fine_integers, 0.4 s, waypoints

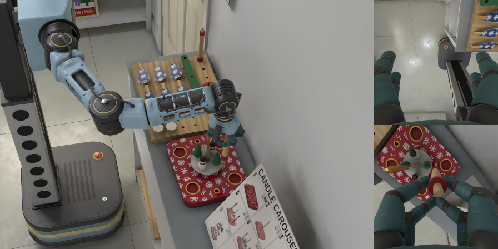R 506 -504 243, 14 14 -98, 74 -67 2, 12, tips 19 -12 130, 19 16 131, -19 6 130, -19 -5 130. L 402 254 320, 0 0 -100, 0 -100 0, 112, tips 19 66 131, 19 -66 131, -19 -66 131, -19 66 131. Base. Camera 125 -1450 1475, 17 63 -76, 97 -22 4
50571,-50403,24329,-27946,-12510,-2855,1196,1859,-1242,13030,1857,1574,13067,-1857,567,13012,-1857,-529,13019,40201,25366,31979,-31414,-21,30,11170,1856,6611,13104,1857,-6607,13105,-1857,-6607,13105,-1857,6614,13101,0,0,0

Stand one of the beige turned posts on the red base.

47385,-55943,19138,-28008,-12658,-2897,0,1859,-283,12602,1857,-105,12379,-1857,-790,12264,-1857,825,12273,40184,25328,31997,-31420,-21,13,11170,1856,6611,13104,1857,-6607,13105,-1857,-6607,13105,-1857,6614,13101,-15,5,-2
